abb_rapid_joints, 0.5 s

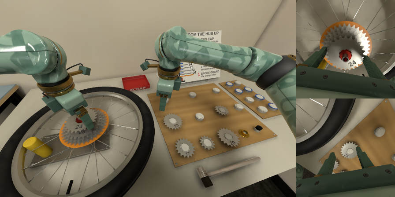R joints 106 39 -80 110 138 -124 54, 488 -156 136, 0 1 -100, 87 -50 0, 57. L joints 132 35 -110 111 138 -95 48, 479 143 144, 0 1 -100, -77 -64 -1, 99. Torso joints 209. Base. Head -14 43. Camera 206 -20 440, 71 -18 -68, -25 -97 0
T_ROB_R: MoveAbsJ [105.6,39.1,-79.6,109.9,137.9,-123.7,54.2], vmax, fine, tool0;
T_ROB_R: g_MoveTo 56.6;
T_ROB_L: MoveAbsJ [132.0,35.2,-110.2,110.9,138.3,-95.5,48.3], vmax, fine, tool0;
T_ROB_L: g_MoveTo 98.8;
Set_torso [208.7];
Set_base [0.0,0.0,0.0];
Set_head [-14.2,43.0];

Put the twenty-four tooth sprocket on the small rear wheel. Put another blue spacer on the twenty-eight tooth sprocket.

T_ROB_L: MoveAbsJ [130.6,35.3,-110.5,111.3,136.3,-94.3,48.4], vmax, fine, tool0;
T_ROB_L: g_MoveTo 88.9;
Set_base [0.0,0.1,0.0];
